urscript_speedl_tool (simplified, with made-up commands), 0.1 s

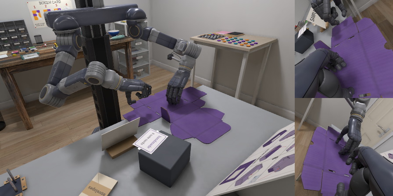R -45 419 713, 29 95 8, 91 -30 29, 29, tips 16 16 107, 16 77 107, 6 44 74, -10 40 66, -21 39 60. L 108 455 780, 0 100 -1, 65 1 76, 52, tips 15 -13 124, 21 -81 125, 4 -80 125, -12 -81 122, -28 -82 110. Base. Camera 473, -2 50 87, 100 5 0

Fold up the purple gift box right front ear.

right: speedl(in_tool([0.098, -0.100, 0.093, -0.31, -0.01, 0.03]), a=5)
right: rq_move(177)
right: set_thumb([0.000, 0.000, 0.000])
right: set_index([0.000, 0.000, 0.000])
right: set_middle([0.000, 0.000, 0.000])
right: set_ring([0.000, 0.000, 0.000])
right: set_little([0.000, 0.000, 0.000])
left: speedl(in_tool([0.000, 0.000, 0.000, 0.00, 0.00, 0.00]), a=5)
left: rq_move(157)
left: set_thumb([0.000, 0.000, 0.000])
left: set_index([0.000, 0.000, 0.000])
left: set_middle([0.000, 0.000, 0.000])
left: set_ring([0.000, 0.000, 0.000])
left: set_little([0.000, 0.000, 0.000])
set_base([0.000, 0.000, 0.00])
